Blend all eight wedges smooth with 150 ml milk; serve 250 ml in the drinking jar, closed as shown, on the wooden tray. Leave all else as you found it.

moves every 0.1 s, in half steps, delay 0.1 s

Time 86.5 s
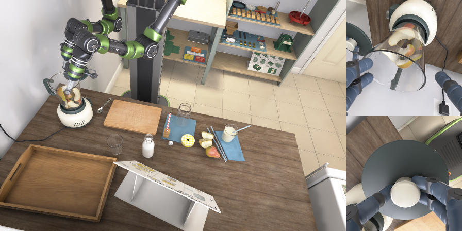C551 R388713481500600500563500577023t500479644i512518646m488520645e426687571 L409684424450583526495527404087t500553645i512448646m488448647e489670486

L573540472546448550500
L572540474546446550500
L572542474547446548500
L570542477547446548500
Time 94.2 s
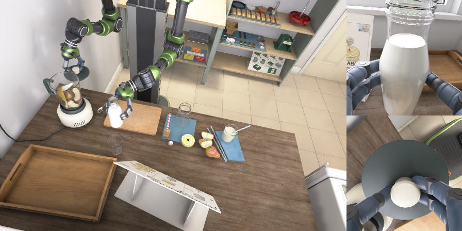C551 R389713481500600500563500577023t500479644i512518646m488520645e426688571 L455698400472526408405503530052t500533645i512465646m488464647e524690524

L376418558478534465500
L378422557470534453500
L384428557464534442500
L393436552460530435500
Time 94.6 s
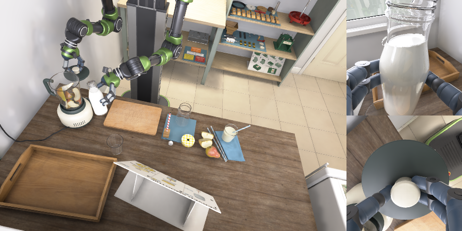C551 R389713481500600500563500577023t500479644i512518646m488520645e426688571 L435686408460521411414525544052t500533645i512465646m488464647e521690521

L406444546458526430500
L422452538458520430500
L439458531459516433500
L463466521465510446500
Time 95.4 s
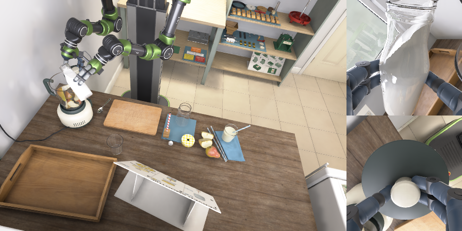C551 R388713481500600500563500577023t500479644i512518646m488520645e426688571 L417676416456514411457583534051t500533645i512465646m488464647e508687513

L508544498478500471500
L506520500483500480500
L504506501487500485500
L504498501489500487500
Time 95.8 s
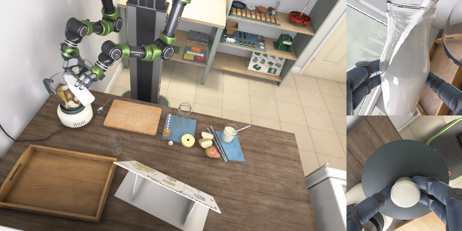C551 R388713481500600500563500577023t500479644i512518646m488520645e426688571 L418683415458510410471593523051t500534645i512465646m488464647e509687515

L504494501490500489500
L503492501492500490500
L503492501493500492500
L503490501493500492500
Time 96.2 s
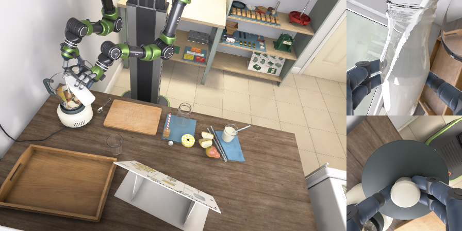C551 R388713481500600500563500577023t500479644i512518646m488520645e426688571 L418683415458508409477595519051t500534645i512465646m488464647e509687515

L503490503493500492500
L503490503494500494500
L503492503494500494500
L503492501494500496500
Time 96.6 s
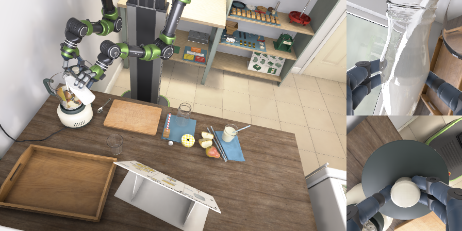C551 R388713481500600500563500577023t500479644i512518646m488520645e426688571 L418682415459507409481597516051t500534645i512465646m488464647e508687516

L503492501494500496500
L503492501494500496500
L503492501496500495500
L501494504496500493500
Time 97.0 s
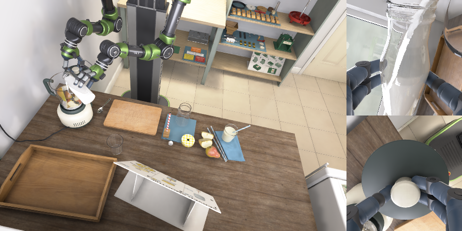C551 R388713481500600500563500577023t500479644i512518646m488520645e426688571 L418681415459505409483598513051t500534645i512465646m488464647e508687516

L501494504
L501494504494498496500
L503494501494500496500
L503494501494500496500
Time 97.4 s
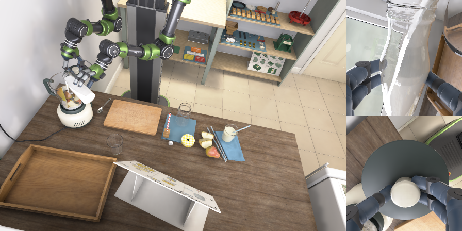C551 R388713481500600500563500577023t500479644i512518646m488520645e426688571 L418681415459505409486598511051t500534645i512465646m488464647e508687516

L503494501496500495500
L501494502496500495500
L501494504496500495500
L501494504496500495500
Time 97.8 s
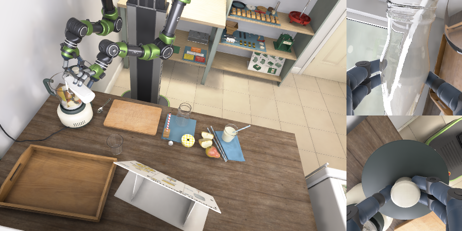C551 R389713481500600500563500577023t500479644i512518646m488520645e426688571 L418680415459504409489599509051t500534645i512465646m488464647e508687516

L503496503496500495500
L503496501494500496500
L501496502494500496500
L501498502494500496500
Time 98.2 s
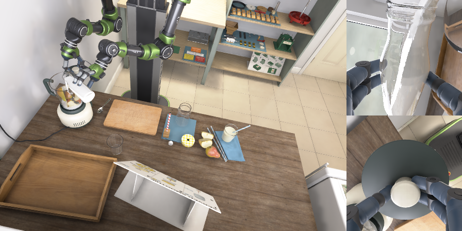C551 R388713481500600500563500577023t500479644i512518646m488520645e426688571 L418680415459503409491599507051t500534645i512465646m488464647e507687516

L501498504496500495500
hold
hold
hold
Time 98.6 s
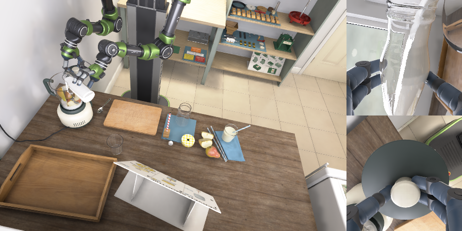C551 R388713481500600500563500577023t500479644i512518646m488520645e426688571 L418680415459502409494600505051t500534645i512465646m488464647e507687516

L503498501
hold
hold
hold
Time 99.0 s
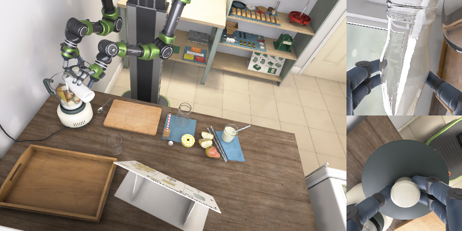C551 R388713481500600500563500577023t500479644i512518646m488520645e426688571 L418680415459502409494600505051t500533645i512465646m488464647e507687516

hold
hold
hold
hold
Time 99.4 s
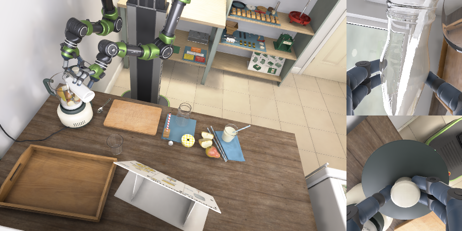C551 R388713481500600500563500577023t500479644i512518646m488520645e426688571 L418680415459502409494600505051t500533645i512465646m488464647e507687516

hold
hold
hold
hold
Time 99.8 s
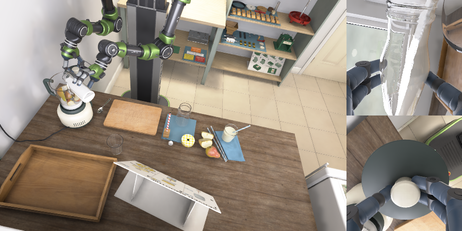C551 R388713481500600500563500577023t500479644i512518646m488520645e426688571 L418680415459502409494600505051t500533645i512465646m488464647e507687516

hold
hold
hold
hold
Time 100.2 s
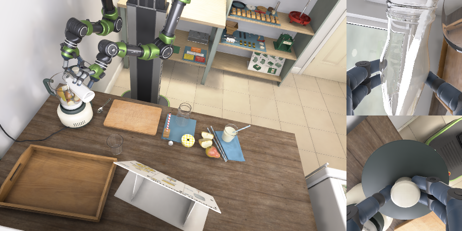C551 R388713481500600500563500577023t500479644i512518646m488520645e426688571 L418680415459502409494600505051t500533645i512465646m488464647e507687516

hold
hold
L503498501504500507500
L503500501511500515500
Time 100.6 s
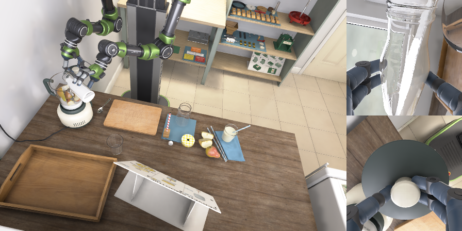C551 R388713481500600500563500577023t500479644i512518646m488520645e426688571 L418680415459502409494600505051t500533645i512465646m488464647e507687516

L503508501522500529500
L501514504531500538500
L499506504532500540500
L500490506532500540500
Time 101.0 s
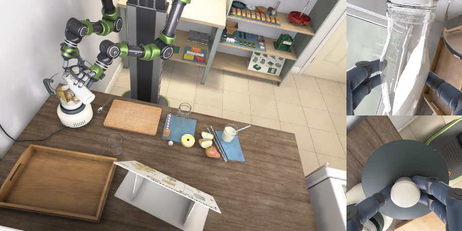C551 R388713481500600500563500577023t500479644i512518646m488520645e426688571 L418682415459508409477595519051t500533645i512465646m488464647e508687515

L502472506536500545500
L508462504540500552500
L523468494545498561500
L540480487547496567500
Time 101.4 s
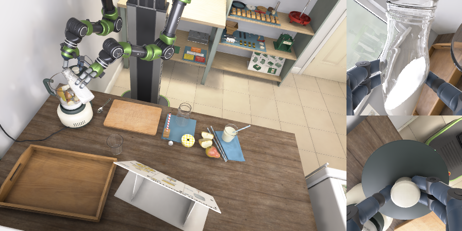C551 R388713481500600500563500577023t500479644i512518646m488520645e426688571 L418679416456514411456583535051t500533645i512465646m488464647e509687514

L560498476548490569500
L575514471546486569500
L589528464544480570500
L602544458541476568500
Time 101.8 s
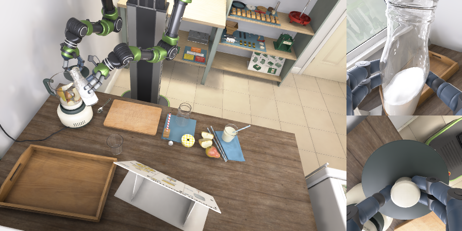C551 R389713481500600500563500577023t500479644i512518646m488520645e426688571 L426679412455520413429551549051t500533645i512465646m488464647e514688515

L615558452538470565500
L624570447533468556500
L630578447525464544500
L632582446517464532500
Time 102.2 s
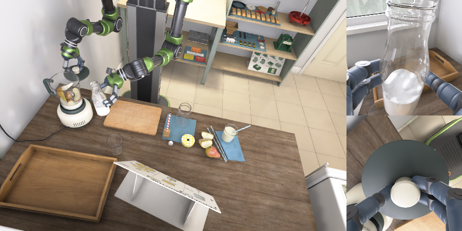C551 R389713481500600500563500577023t500479644i512518646m488520645e426688571 L444688404460524412411514544051t500533645i512465646m488464647e521690520

L630586447511464522500
L630590447506466513500
L629590449502466506500
L627592450500466500500
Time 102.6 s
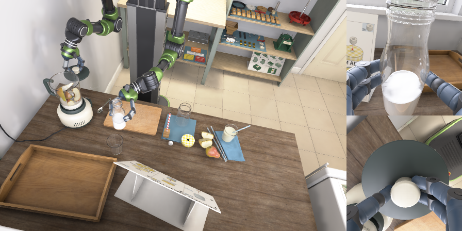C551 R389713481500600500563500577023t500479644i512518646m488520645e426688571 L467704394476526406403499525051t500533645i512465646m488464647e525690524

L625596452499466498500
L622600454499468498500
L615602458500470500500
L601602462500474500500
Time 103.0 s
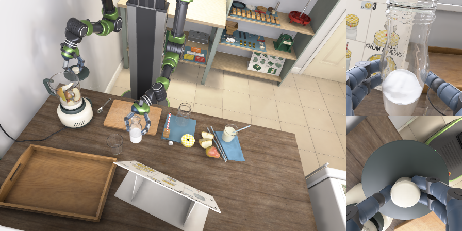C551 R389713481500600500563500577023t500479644i512518646m488520645e426688571 L486719387492526404400500508051t500533645i512465646m488464647e525690522

L579592472500480500500
L555580482500486500500
L530564490
L514552498
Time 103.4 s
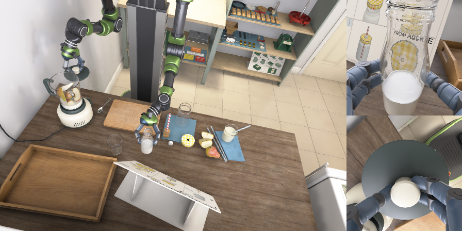C551 R389713481500600500563500577023t500479644i512518646m488520645e426688571 L496732383500525403400499500051t500533645i512465646m488464647e525690518

L504542501
L503536501
L501524502
hold
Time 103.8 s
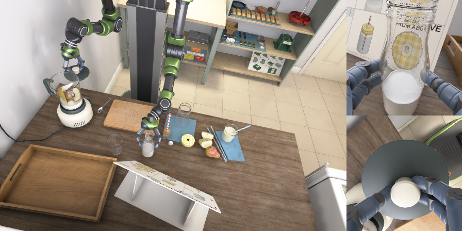C551 R389713481500600500563500577023t500479644i512518646m488520645e426688571 L497739382501525403400499498051t500533645i512465646m488464647e525689515

L501502502
hold
hold
R496478495500502500500 L501500502t500479495i500517497m500517497
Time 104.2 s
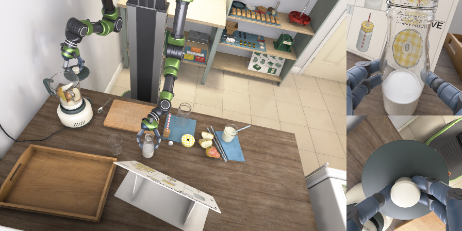C551 R389713481500600500563500577023t500479644i512518646m488520645e426688571 L497740382501526403400499498051t500533645i512465646m488464647e525689514

R489456487500504500500 Lt500493498i500506499m500506499
R482424477500506500500 Lt500501500i500499500m500499500
R476398466500506500500 Lt500502500i500498500m500498500
R475374456500506500500 Lt500503500i500497500m500497500
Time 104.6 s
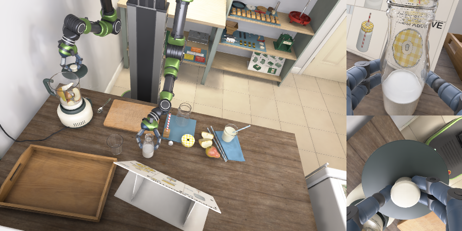C551 R386704478500600500565500576023t500479644i512518646m488520645e423689562 L497740382501526403400499498056t500536645i512463646m488462647e525689514

R478362446 L500498506t500503500i500496500m500496500
R489362428 L499494523t500513500i500489500m500489500
R500374410498498501500 L500488544t500506501i500496500m500496500
R516396387498494501500 L498480572t500511501i500491500m500491500
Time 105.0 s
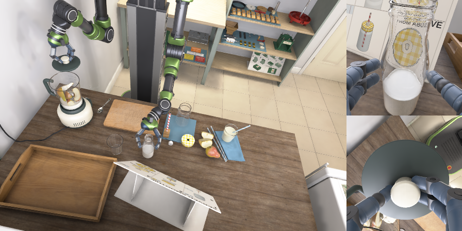C551 R384683467500600500566500575023t500479644i512518646m488520645e414690537 L497740385501526403400500498073t500545645i512456647m488455647e525689517

R528418373498492501500 L495474594502500499500t500515501i500485500m500485500
R541440362500492500500 L479474614503504497500t500522500i500478500m500478500
R547460360 L457478626506510494500t500523500i500481501m500479500
R545492380 L432486627510516492500i500485499m500485499
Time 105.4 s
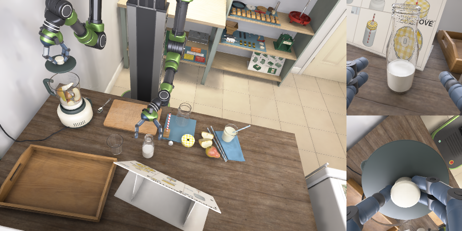C551 R389673446500600500563500577023t500479644i512518646m488520645e411684514 L494736400500528404400501500116t500567646i512435647m488433647e528691534

R536520406 L412494624511522490500t500508499i500491499
R526542443 L398502618513526487500
R514552472 L390506612514528485500
R506548492 L383510606514530485500
